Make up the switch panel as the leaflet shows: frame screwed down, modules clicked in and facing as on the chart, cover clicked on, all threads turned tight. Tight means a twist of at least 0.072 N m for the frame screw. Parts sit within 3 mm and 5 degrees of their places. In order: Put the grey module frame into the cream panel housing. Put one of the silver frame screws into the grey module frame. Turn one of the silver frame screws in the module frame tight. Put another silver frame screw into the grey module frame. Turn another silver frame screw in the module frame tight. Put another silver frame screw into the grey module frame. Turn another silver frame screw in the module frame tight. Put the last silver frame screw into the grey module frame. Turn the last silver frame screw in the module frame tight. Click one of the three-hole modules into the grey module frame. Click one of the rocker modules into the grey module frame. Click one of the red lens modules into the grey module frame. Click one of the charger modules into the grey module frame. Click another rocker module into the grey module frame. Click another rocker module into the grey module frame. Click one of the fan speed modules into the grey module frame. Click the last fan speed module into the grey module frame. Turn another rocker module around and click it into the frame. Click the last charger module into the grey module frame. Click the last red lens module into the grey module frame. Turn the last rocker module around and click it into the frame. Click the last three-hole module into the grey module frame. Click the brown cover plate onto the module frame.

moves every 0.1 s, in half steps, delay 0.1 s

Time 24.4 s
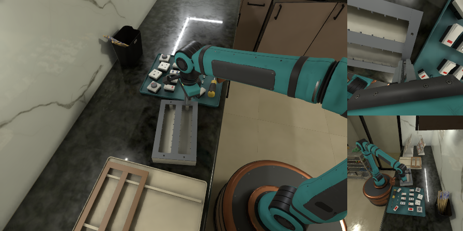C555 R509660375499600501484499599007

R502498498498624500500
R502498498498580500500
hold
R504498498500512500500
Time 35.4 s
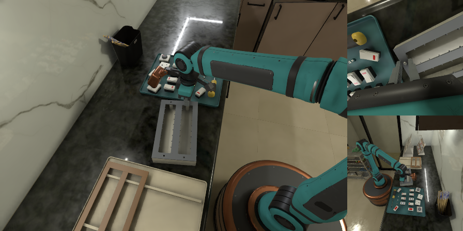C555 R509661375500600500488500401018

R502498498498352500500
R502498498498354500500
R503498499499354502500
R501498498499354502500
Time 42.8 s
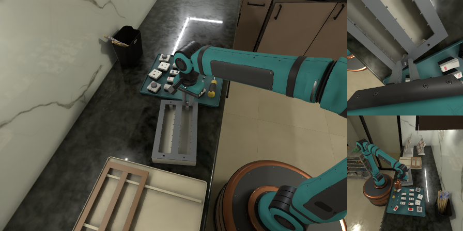C555 R509661375501600500407501536018

R503496497501356502500
R502496498500356500500
R502498498500356500500
R501498498499356502500
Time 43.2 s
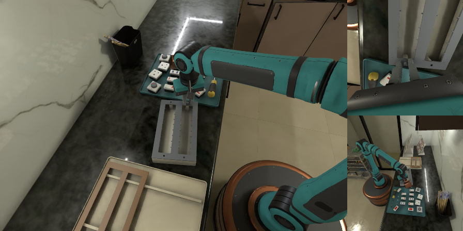C555 R509660375501600500410501457018

R501498498499356502500
R501496499499358501500
R502496499500358500500
R502496499500356500500
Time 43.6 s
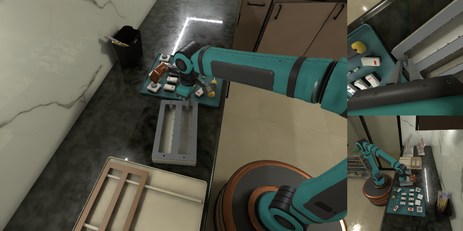C555 R509660375500600500470500405018

R502498500500356500500
R502498498498356500500
R502498498498356500500
R501498498500356500500
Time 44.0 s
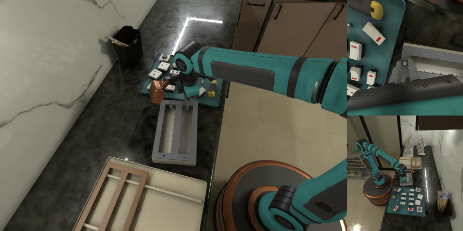C555 R509660375500600500548500412018

R501498498500356500500
R501498499500356500500
R502496499499356498500
R502496499499356498500
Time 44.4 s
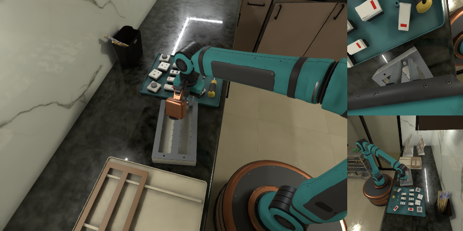C555 R509661375500600501597500475018

R502496498500356500500
R502498498500382500500
R502498499500424500500
R501498498
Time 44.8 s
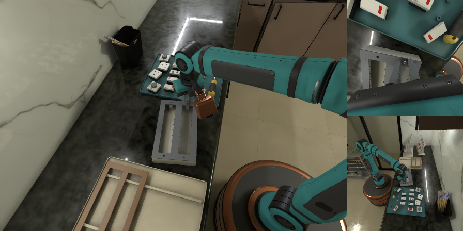C555 R509660375499600500587500548018

hold
hold
hold
R501498498500500500482
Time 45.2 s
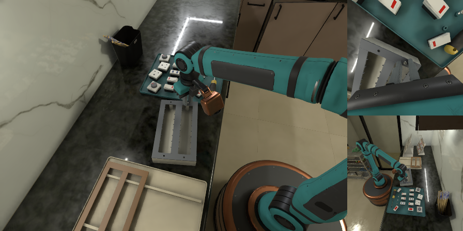C555 R509660375500600500583500556018

hold
hold
hold
R501496498500508500500
R501496498500546500500
